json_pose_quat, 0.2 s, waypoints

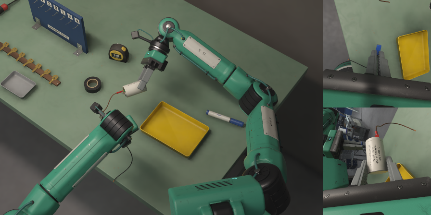R 617 -341 1017, -20 87 -45, 58 -27 -77, 39. L 538 -168 994, 28 -27 -92, -25 -95 20, 4. Camera -132 389 2427, 38 -42 -83, -74 -68 1
{"right": {"position": [0.617, -0.341, 1.017], "rotation": [0.520, -0.792, -0.310, -0.081], "gripper": 0.039}, "left": {"position": [0.538, -0.168, 0.994], "rotation": [0.121, 0.974, -0.108, 0.157], "gripper": 0.004}}

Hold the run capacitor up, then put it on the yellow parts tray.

{"right": {"position": [0.595, -0.278, 1.049], "rotation": [0.585, -0.803, -0.098, 0.059], "gripper": 0.029}, "left": {"position": [0.546, -0.121, 1.032], "rotation": [0.123, 0.904, -0.304, 0.272], "gripper": 0.000}}
